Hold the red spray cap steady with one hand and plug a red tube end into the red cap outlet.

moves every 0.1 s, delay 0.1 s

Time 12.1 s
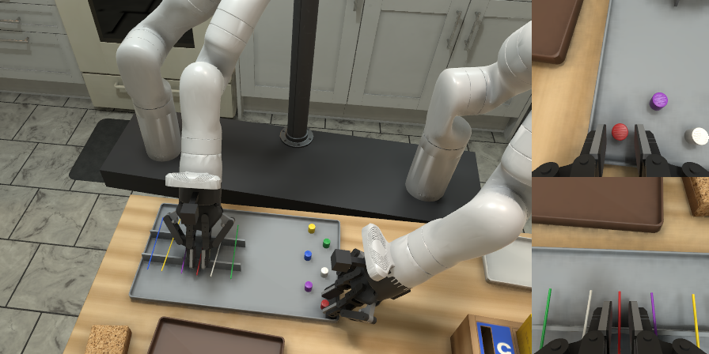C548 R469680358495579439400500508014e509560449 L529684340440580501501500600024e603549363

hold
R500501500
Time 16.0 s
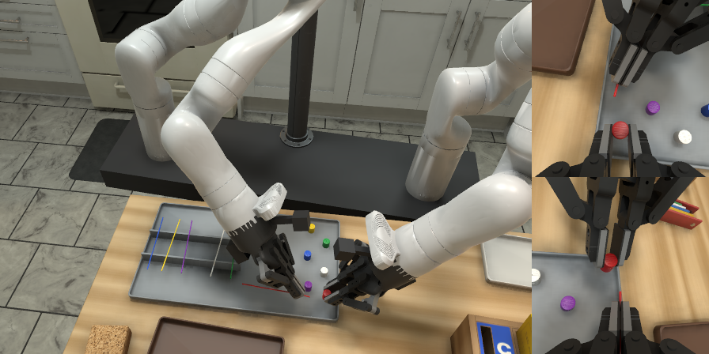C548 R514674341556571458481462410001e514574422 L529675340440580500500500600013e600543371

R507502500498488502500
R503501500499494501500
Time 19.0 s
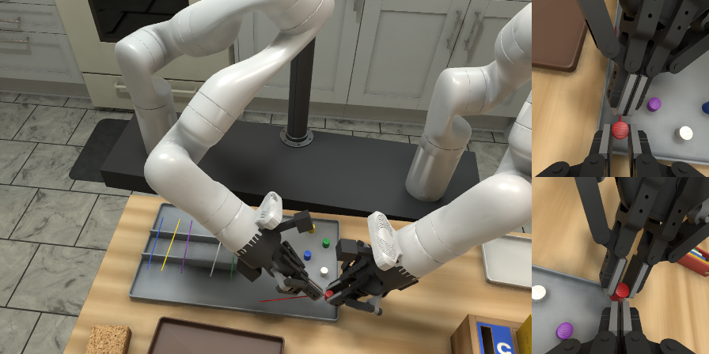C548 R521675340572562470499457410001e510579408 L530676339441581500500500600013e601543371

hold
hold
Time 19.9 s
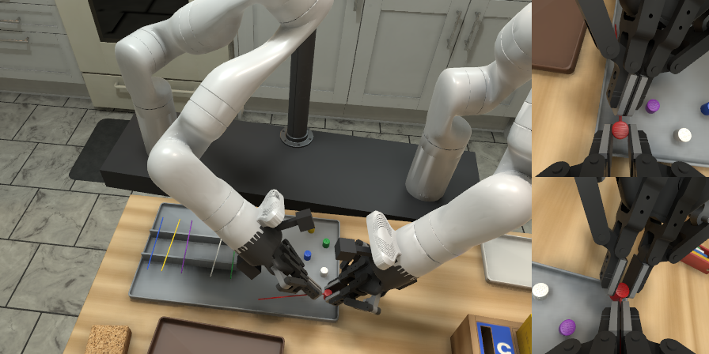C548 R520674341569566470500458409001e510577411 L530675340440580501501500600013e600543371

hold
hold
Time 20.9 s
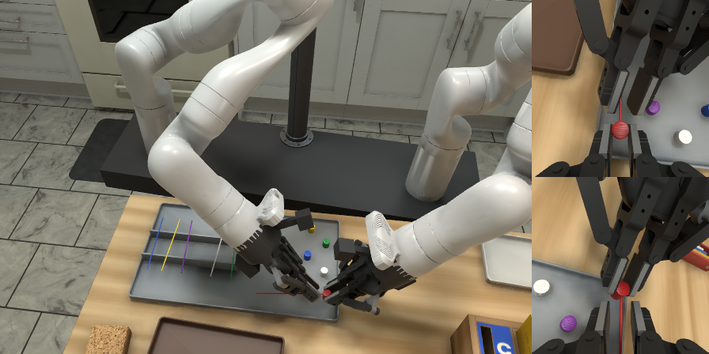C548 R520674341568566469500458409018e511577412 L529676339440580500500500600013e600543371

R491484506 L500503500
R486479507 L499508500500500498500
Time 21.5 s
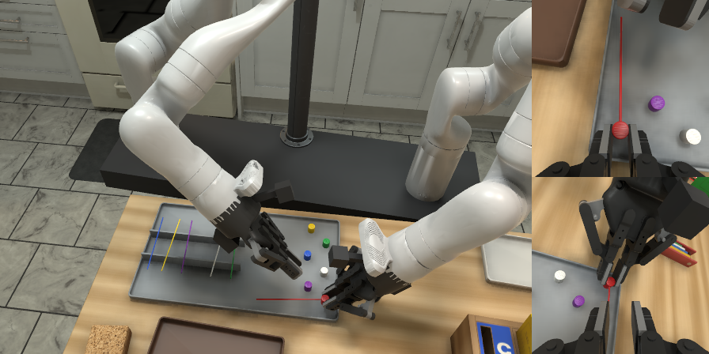C548 R510661345568566468499457409023e505567416 L529681339444583501501499600013e598545368

R482476503501500500511 L499509500499500496500
R486481502 L500506500500500497500
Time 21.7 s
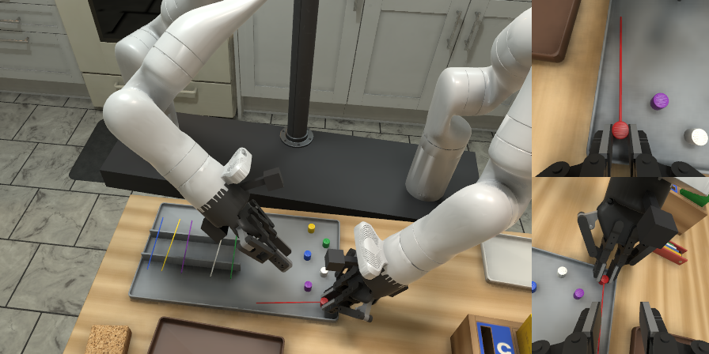C548 R506655346568566468499457410035e500562418 L529684340446584501501500600013e596546366

R491487501 L500502500500500498510
L500501500500500499509
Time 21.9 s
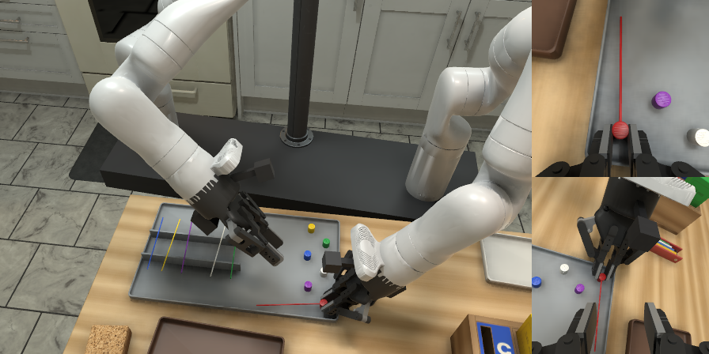C548 R503651346568566468499458409040e498559419 L529684340448585501501500600013e594546366

R499499500
hold
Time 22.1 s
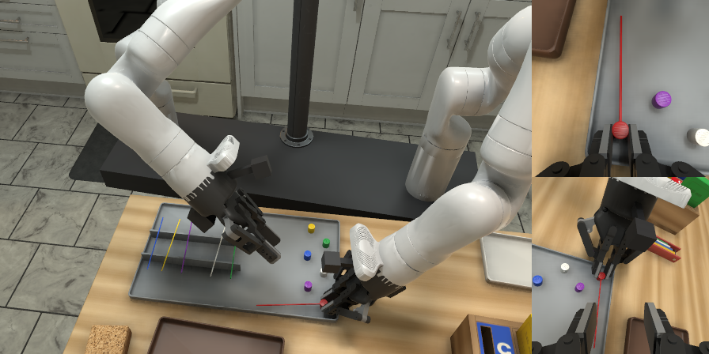C548 R503650346568566469499458409040e497558419 L529684339449586500501500600016e594546367

hold
hold
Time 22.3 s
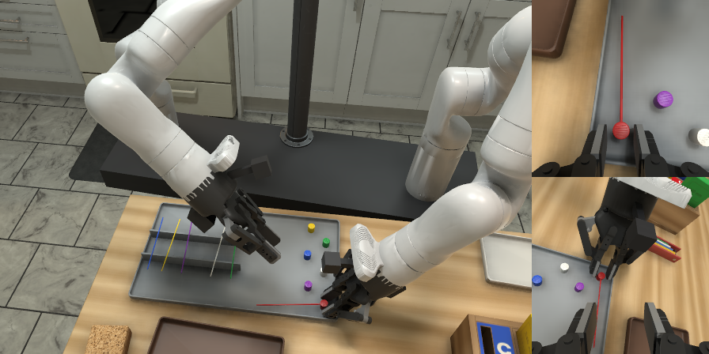C548 R503650346568566469499458409040e497558419 L529685339449586501501500600023e594546367

hold
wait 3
L501490500
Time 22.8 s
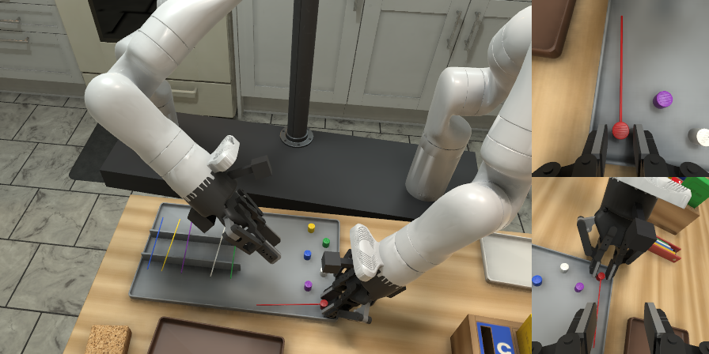C548 R503650346568566469499458409040e497558419 L529685340449586501501500600022e594546367

L503479500500500500508
L507467499500500503500
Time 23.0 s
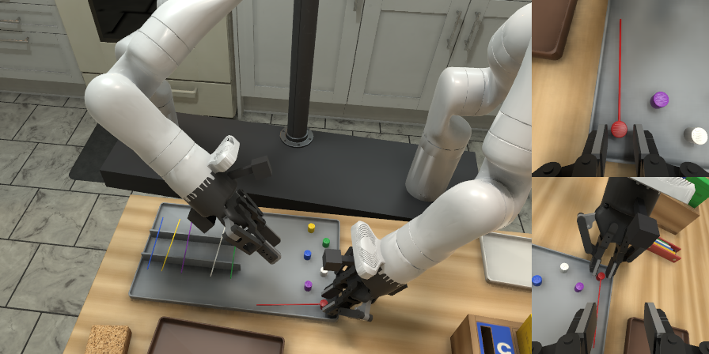C548 R503650346568566469499458409040e497558419 L529681340448586501501500600022e593545368

L511461499500500506518
L515460498500500506500
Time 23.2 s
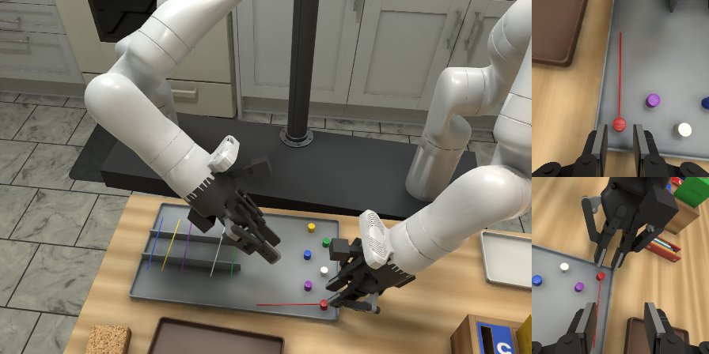C548 R503650346568566469499458409040e497558419 L531674340446584500501500600022e595541374

L515467500501500506500
L510481499
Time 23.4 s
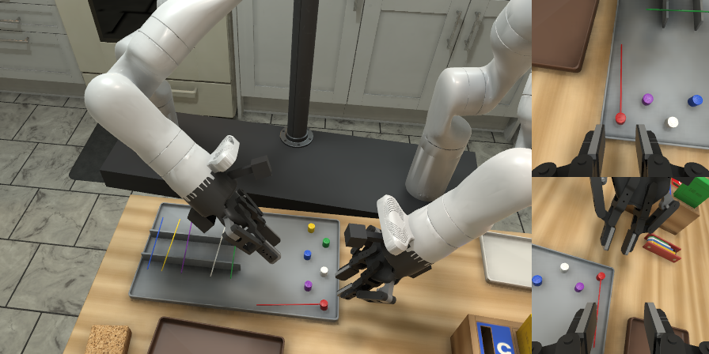C548 R503650346568566469499458409040e497558419 L534665340442582500501500600032e598537382

L503494500
hold
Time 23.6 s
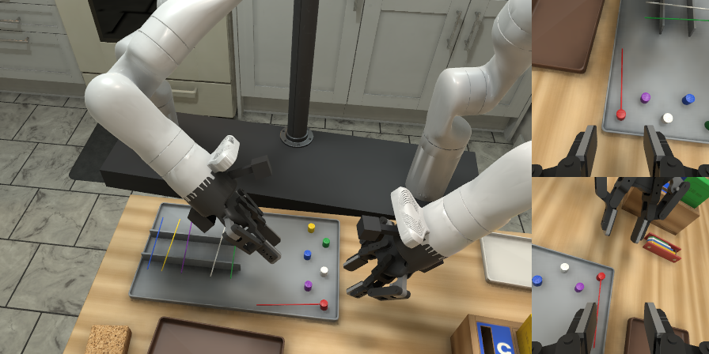C548 R503650346568566469499458409040e497558419 L536662340441580500500500600040e600536386

hold
hold
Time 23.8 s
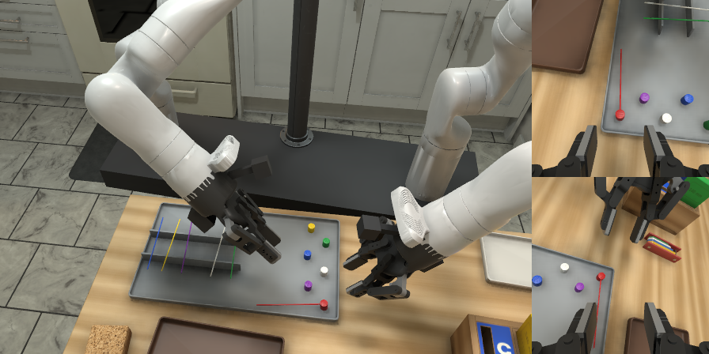C548 R503650346568566469499458409040e497558419 L536662340441580500500500600040e600536386

hold
hold
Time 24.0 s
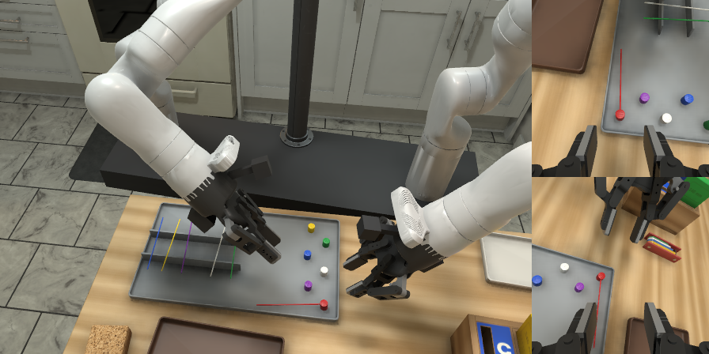C548 R503650346568566469499458409040e497558419 L536662340440580500500500600040e600536385

hold
hold
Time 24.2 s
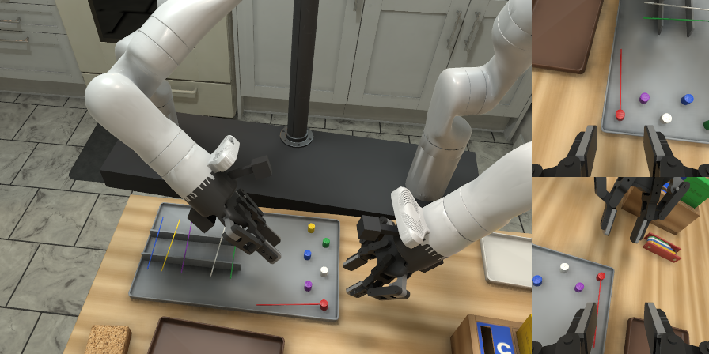C548 R503650346568566469499458409040e497558419 L536662340440580501500500600040e600536385

hold
hold
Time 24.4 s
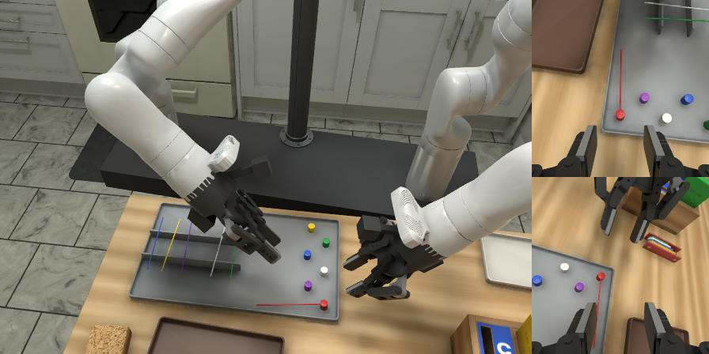C548 R503650346568566469499458409040e497558419 L536662340440580501500500600040e600536385

done
